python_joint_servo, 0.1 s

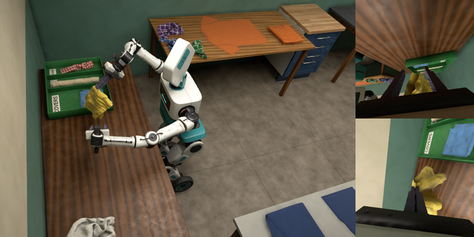R joints 130 19 -86 82 87 -89 -30, 566 -54 406, 70 6 -71, -71 -5 -70, 2. L joints 92 21 -69 32 128 -97 -79, 606 97 212, -13 -81 -58, 99 -15 0, 67. Torso joints 260. Base. Camera 690 1252 1606, -32 -59 -74, -93 34 12
right.servo_j([2.266, 0.339, -1.505, 1.438, 1.513, -1.548, -0.528])
right.gripper.move(0.002)
left.servo_j([1.605, 0.368, -1.212, 0.561, 2.236, -1.689, -1.379])
left.gripper.move(0.067)
torso.move(0.260)
base.move(0.000, 0.000, 0.000)

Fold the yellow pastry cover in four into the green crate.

right.servo_j([2.267, 0.336, -1.505, 1.438, 1.512, -1.549, -0.527])
right.gripper.move(0.000)
left.servo_j([1.563, 0.455, -1.191, 0.743, 2.249, -1.590, -1.291])
left.gripper.move(0.060)
